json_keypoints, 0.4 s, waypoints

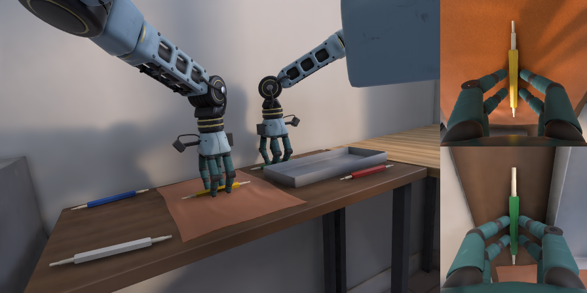R 538 -179 15, 0 0 -100, -99 16 0, 10, tips 19 -12 130, 19 14 131, -19 13 131, -19 -13 131. L 481 60 16, 0 0 -100, 99 -15 0, 19, tips 19 18 131, 19 -18 131, -19 -17 131, -19 17 131. Base. Camera -17 326 216, 85 -49 -18, -51 -85 -11
{"right": {"points": [538.4, -179.4, 134.8, 552.8, -181.8, 14.8, 523.4, -177.0, 14.8], "thumb": [18.6, -12.4, 130.5], "index": [18.6, 13.6, 131.0], "middle": [-18.6, 13.2, 131.0], "ring": [-18.6, -12.9, 130.7]}, "left": {"points": [480.4, 60.0, 136.2, 499.9, 56.8, 16.3, 461.2, 62.8, 16.2], "thumb": [18.6, 17.6, 130.9], "index": [18.6, -17.7, 131.3], "middle": [-18.6, -17.2, 131.3], "ring": [-18.6, 17.4, 131.2]}, "base": [0.0, 0.0, 0.000]}

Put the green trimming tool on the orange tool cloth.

{"right": {"points": [537.6, -175.8, 158.3, 547.2, -177.5, 38.3, 527.5, -174.2, 38.3], "thumb": [18.6, -4.5, 127.4], "index": [18.6, -0.2, 125.4], "middle": [-18.6, 0.2, 125.7], "ring": [-18.6, -0.8, 125.7]}, "left": {"points": [497.8, 91.1, 183.5, 533.9, 92.3, 63.9, 464.4, 86.8, 63.1], "thumb": [18.6, 33.5, 130.9], "index": [18.6, -32.6, 131.3], "middle": [-18.6, -33.1, 131.3], "ring": [-18.6, 33.2, 131.2]}, "base": [-0.1, -0.2, -0.001]}
